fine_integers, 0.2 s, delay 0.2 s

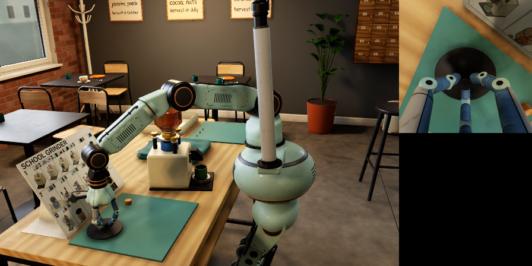R 446 498 36, 0 0 -100, 7 -100 0, 19, tips 0 -18 146, 15 9 146, -15 9 146. Base. Camera -233 1433 738, 31 -89 -33, -95 -31 -3
44605,49827,3595,31349,1083,-12,1909,0,-1809,14593,1520,866,14577,-1467,871,14616,0,0,0

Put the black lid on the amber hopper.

44481,49111,8080,31346,1084,-5,429,0,-386,13897,-155,-141,13543,406,-242,13481,-1,-1,0
